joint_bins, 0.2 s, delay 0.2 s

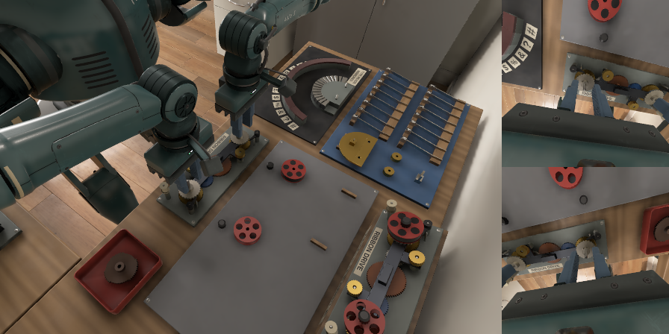R joints 113 33 -106 123 -75 77 -94, 340 -88 64, -1 0 -100, 0 -100 0, 27. L joints 93 32 -85 122 96 -95 89, 342 80 65, -1 0 -100, 0 -100 0, 27. Torso joints 265. Base. Camera 604 -290 550, -31 49 -81, 82 57 2

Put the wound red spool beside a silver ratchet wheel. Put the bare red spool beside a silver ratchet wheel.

121 122 126 100 125 130 107 148 125 122 125 100 121 129 105 148 129 128 128 128
